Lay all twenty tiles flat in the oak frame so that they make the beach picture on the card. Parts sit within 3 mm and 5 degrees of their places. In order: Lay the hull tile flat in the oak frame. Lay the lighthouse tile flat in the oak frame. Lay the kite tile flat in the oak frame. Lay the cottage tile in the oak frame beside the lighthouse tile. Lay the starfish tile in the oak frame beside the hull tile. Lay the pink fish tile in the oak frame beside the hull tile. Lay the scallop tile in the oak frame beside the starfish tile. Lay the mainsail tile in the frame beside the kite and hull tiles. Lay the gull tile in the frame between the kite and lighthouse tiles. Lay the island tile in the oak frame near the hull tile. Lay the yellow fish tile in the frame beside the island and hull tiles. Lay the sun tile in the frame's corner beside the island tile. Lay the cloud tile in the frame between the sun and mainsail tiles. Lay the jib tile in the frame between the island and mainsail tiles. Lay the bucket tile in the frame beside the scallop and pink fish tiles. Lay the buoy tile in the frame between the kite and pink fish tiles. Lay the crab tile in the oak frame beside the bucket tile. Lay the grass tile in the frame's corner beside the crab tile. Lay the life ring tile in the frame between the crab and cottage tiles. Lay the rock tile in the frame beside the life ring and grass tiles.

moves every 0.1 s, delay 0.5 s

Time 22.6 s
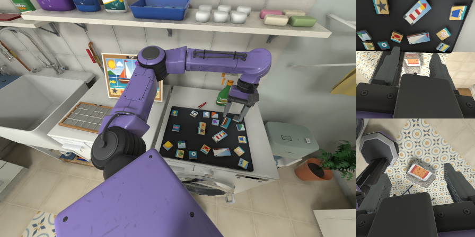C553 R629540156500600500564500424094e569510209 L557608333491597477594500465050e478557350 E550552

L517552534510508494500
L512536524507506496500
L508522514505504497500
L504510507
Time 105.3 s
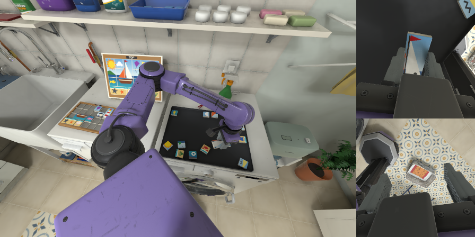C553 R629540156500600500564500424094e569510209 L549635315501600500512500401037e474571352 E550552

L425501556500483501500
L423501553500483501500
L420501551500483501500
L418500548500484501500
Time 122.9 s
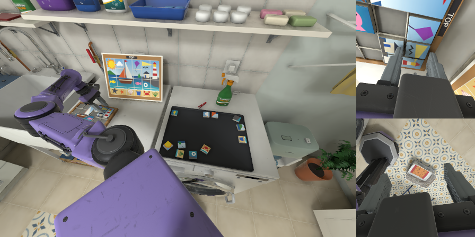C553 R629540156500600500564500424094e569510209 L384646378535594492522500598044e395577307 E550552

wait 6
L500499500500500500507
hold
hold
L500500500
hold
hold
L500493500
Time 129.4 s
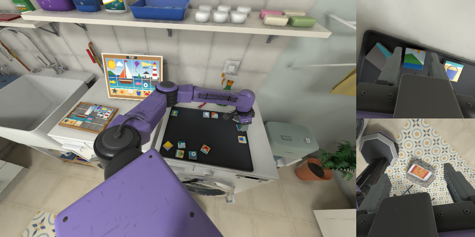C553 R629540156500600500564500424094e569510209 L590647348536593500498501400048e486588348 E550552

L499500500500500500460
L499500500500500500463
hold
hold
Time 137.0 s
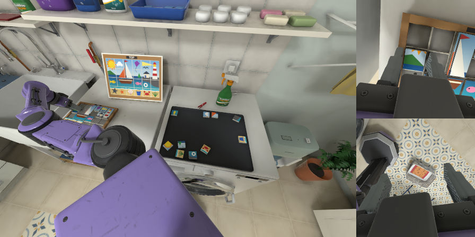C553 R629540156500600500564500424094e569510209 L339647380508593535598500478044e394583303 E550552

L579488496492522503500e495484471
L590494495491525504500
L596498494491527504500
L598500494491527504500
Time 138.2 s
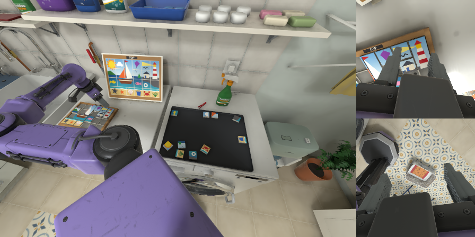C553 R629540156500600500564500424094e569510210 L390633378511598514576501435049e391567287 E550552

L595508497496527509500e527508563
L594512497497527509500
L594515497498528509500
L592517498499527509500
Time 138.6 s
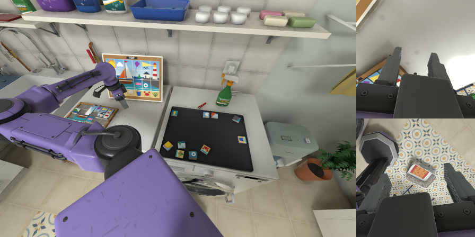C553 R629540156500600500564500424094e569511210 L424634376504600503549501413049e393563297 E550552

L588517498500526509500
L576516499501522508500
L562513499501518506500
L542509499501512504500
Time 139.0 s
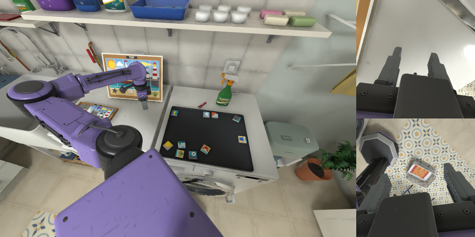C553 R629540156500600500564500424094e569510209 L453635376494600499522500402049e401564316 E550552

L525505499501507502500
L512502500
hold
hold
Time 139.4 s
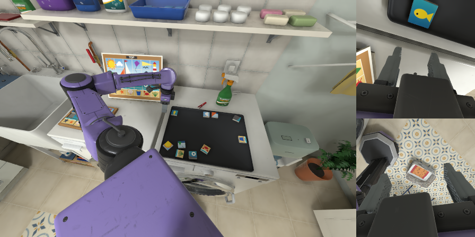C553 R629540156500600500564500424094e569510209 L478640375484599500497500400049e417572336 E550552

hold
hold
L500502500
L499506500
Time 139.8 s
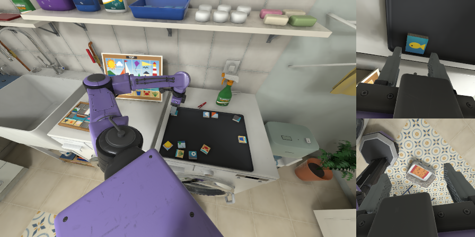C553 R629540156500600500564500424094e569510209 L492643375480598503483500401049e425577343 E550552

L499510500
L499513500
L500513500
L500511500
L500508499
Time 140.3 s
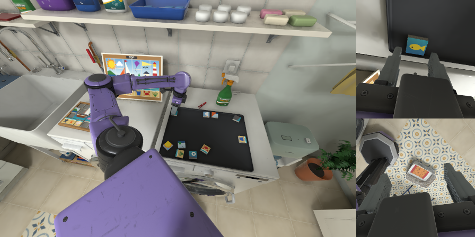C553 R629540156500600500564500424094e569510209 L492643375480598504483500402049e426577343 E550552

L500506500
L499504500
L500503500
hold
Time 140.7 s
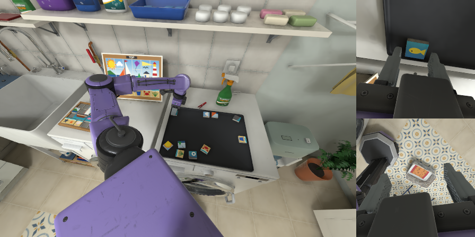C553 R629540156500600500564500424094e569510209 L492646375480598504483500402049e426577343 E550552

hold
hold
L500500500500501500460
L500500500500501500460
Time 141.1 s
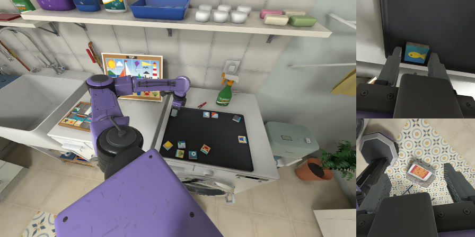C553 R629540156500600500564500424094e569510209 L492649375480598504483500401049e427578343 E550552

L500500500500500500460
hold
hold
L500500500500500500463
hold
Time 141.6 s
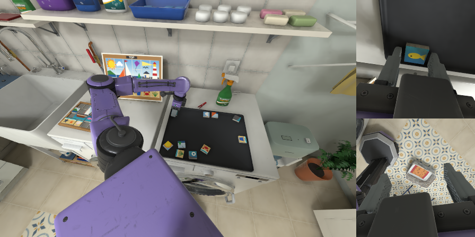C553 R629540156500600500564500424094e569510209 L492649375480598504482500402049e427578343 E550552

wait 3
L500491500
L500482500
L499471500
L496465499500498500500
L490465499500492500500
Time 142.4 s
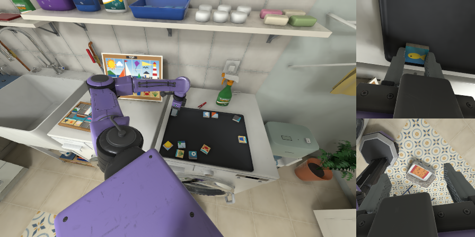C553 R629540156500600500564500424094e569510209 L492649375480598504482500402037e427578343 E550552

L481469498500483500500
L466477497499471501500
L453485495499460501500
L441493494499450501500e465482470
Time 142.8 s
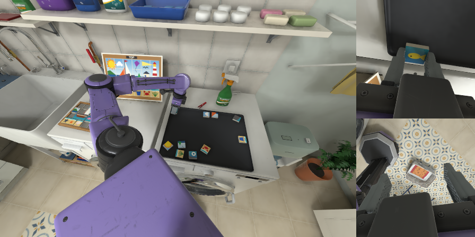C553 R629540156500600500564500424094e569510209 L492645375480598504482500402037e426577343 E550552

L434497493500443500500
L430499493500439500500
L429499494500438500500
L429499494499438500500
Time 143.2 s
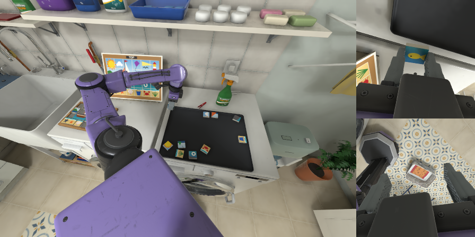C553 R629540156500600500564500424094e569510209 L487635375480598501497501400037e421574340 E550552

L429499494499438500500
L430499495500438501500
L430499495500438501500
L430500496500438501500
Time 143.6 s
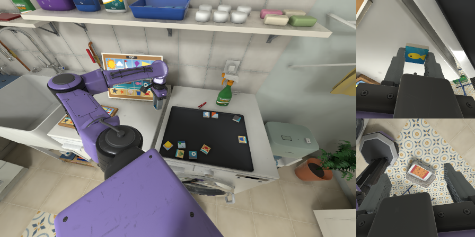C553 R629540156500600500564500424094e569510209 L468633373483598490552500414037e410568330 E550552

L430499496500438500500
L430499497500438500500
L430499497500438500500
L429500498500438501500e495489473
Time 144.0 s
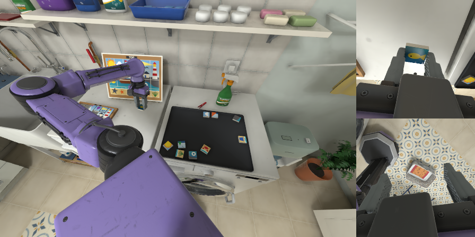C553 R629540156500600500564500424094e569510209 L443633371495598480597500474037e401562316 E550552

L429500499500438501500e496492476
L428500499501438501500e497494480
L428499499501438501500e498494484
L427500499501438500500e499495489
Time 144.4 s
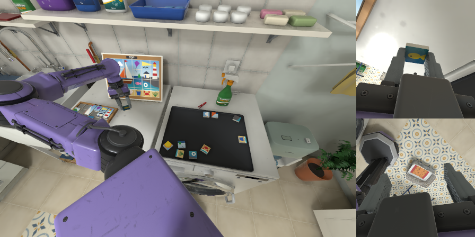C553 R629540156500600500564500424094e569510209 L421633369508598481591500540037e396556303 E550552

L427500499500439500500e500497494
L426503499500438500500e500500499
L426507500500438501500e499505504
L426511500500438501500
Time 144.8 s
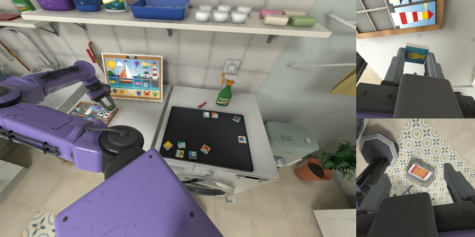C553 R629540156500600500564500424094e569510209 L402633369517598488553501585037e395553296 E550552

L425515499501439501500
L427517499501440501500
L430518499500442502500
L439516499500450502500
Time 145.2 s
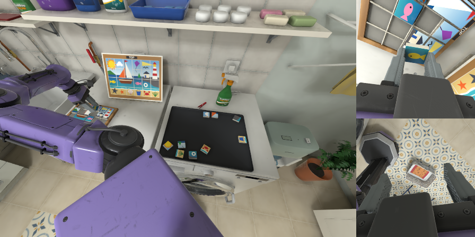C553 R629540156500600500564500424094e569510209 L376634369521598504480501598037e395552293 E550552

L451513499500460502500
L467509500500473501500
L481505500500484501500
hold
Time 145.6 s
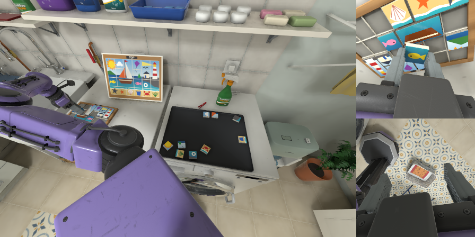C553 R629540156500600500564500424094e569510209 L356638368516598514429501570037e395556297 E550552

L497501500
L499501500500499500500
hold
hold
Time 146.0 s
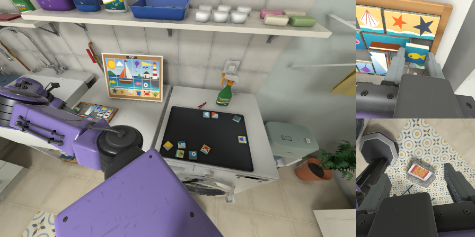C553 R629540156500600500564500424094e569510209 L338643367506598520404500526037e395563303 E550552

hold
L501501501
L501503501
L501506501
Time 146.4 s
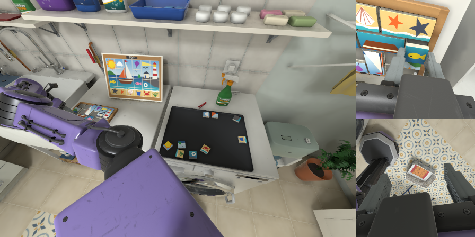C553 R629540156500600500564500424094e569510209 L336643368504598520402500522037e395564305 E550552

L500508501
L500507501
L500506500
L500504500
hold
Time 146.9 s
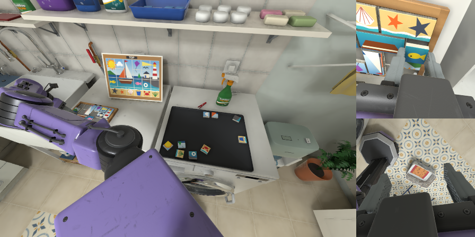C553 R629540156500600500564500424094e569510209 L336643368505598520402500522037e395565305 E550552

hold
L500500500500500500510
L500500500500500500507
Le499502498
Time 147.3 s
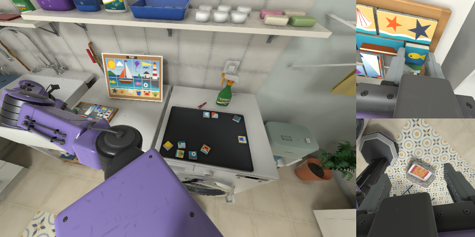C553 R629540156500600500564500424094e569510209 L337646368505598520402500522037e395566306 E550552

hold
hold
hold
hold
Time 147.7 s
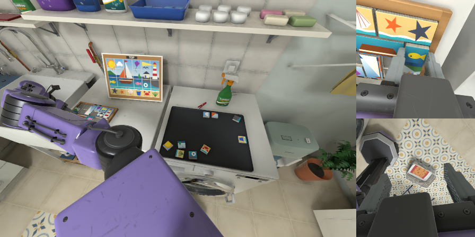C553 R629540156500600500564500424094e569510209 L336646368505598520402500522042e395567306 E550552

L500493500
L501485500
L504476500500503500500
L509471499501507500500
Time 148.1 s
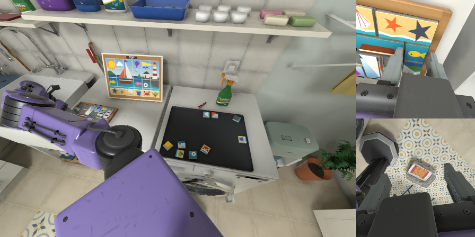C553 R629540156500600500564500424094e569510209 L336646368505598520402500522044e395567305 E550552

L520471500502517499500
L533475501503527498504e498478478
L549481502504540497500
L561488501505550496500
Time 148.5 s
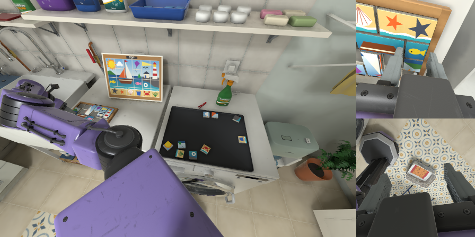C553 R629540156500600500564500424094e569510209 L337645368505598520402500522044e395566305 E550552

L569493499505557496500
L574496497504560495500e496498481
L577498494503561494500
L579499490502561493500
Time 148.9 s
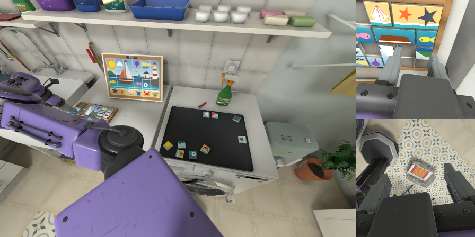C553 R629540156500600500564500424094e569510209 L343636368509597521408500540048e395559301 E550552

L580500485501561492500e498503491
L582500481500560492500e499502494
L582499477499559493500e499502496
L583499473498558494500e500501499
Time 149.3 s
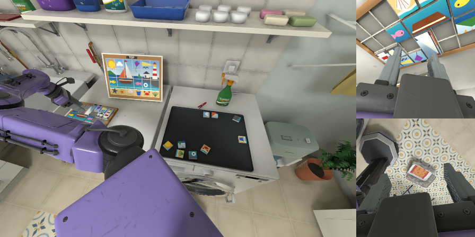C553 R629540156500600500564500424094e569510209 L364633368524596515446500584048e394554293 E550552

L583499470498557494500e500500502
L582499467497556495500e501500506
L582499465496554496500e502499512
L581500463496553496500e503501517
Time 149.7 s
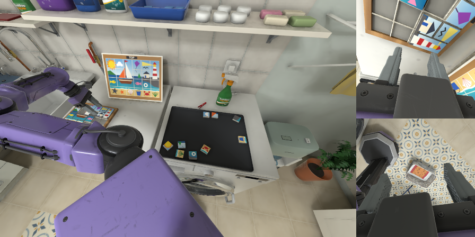C553 R629540156500600500564500424094e569510209 L389633364535594497508500600048e394555290 E550552

L581500462496552497500e504502524
L580501461496551497500e506505532
L579504460496551498500e509507541
L578507460496551499500e514513552
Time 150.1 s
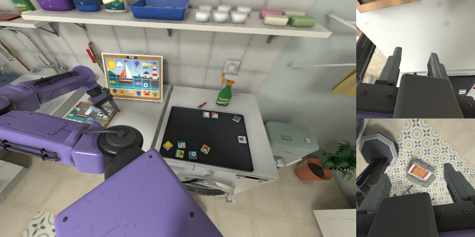C553 R629540156500600500564500424094e569510209 L414633355530592475564500577048e393555289 E550552

L577512460496551500500
L576515460496550500500
L573517461497549500500
L569517462498547499500
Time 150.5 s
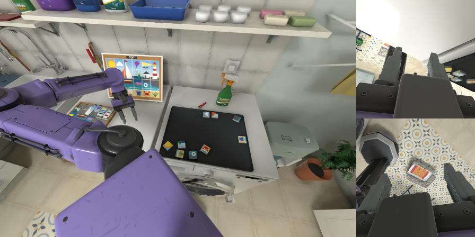C553 R629540156500600500564500424094e569510209 L439633344513590458595501531048e394555296 E550552

L559515466499540499500
L547512471500533499500
L532508480500522499500
L519505487500513499500
